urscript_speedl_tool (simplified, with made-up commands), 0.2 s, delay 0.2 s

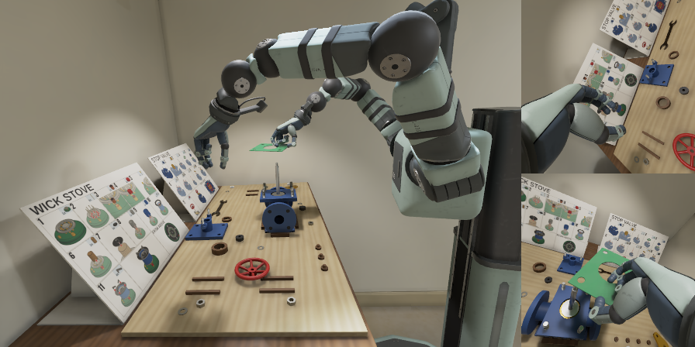R 68 140 910, -21 89 -40, -91 -2 42, 19, tips 15 17 91, 14 60 92, 5 37 56, -8 35 50. L -115 119 599, 0 100 0, 86 0 -50, 30, tips 12 -18 104, 20 -60 105, 5 -61 106, -8 -34 55. Base. Camera 417, -2 24 97, 100 6 0

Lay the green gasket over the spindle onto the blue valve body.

right: speedl(in_tool([0.006, -0.058, 0.072, 0.32, 0.04, -0.54]), a=5)
right: rq_move(244)
right: set_thumb([0.000, 0.000, 0.000])
right: set_index([0.000, 0.000, 0.000])
right: set_middle([0.000, 0.000, 0.000])
right: set_ring([0.000, 0.000, 0.000])
left: speedl(in_tool([0.000, 0.000, 0.000, 0.00, 0.00, 0.00]), a=5)
left: rq_move(158)
left: set_thumb([0.000, 0.000, 0.000])
left: set_index([0.000, 0.000, 0.000])
left: set_middle([0.000, 0.000, 0.000])
left: set_ring([0.000, 0.000, 0.000])
set_base([0.000, 0.000, 0.00])
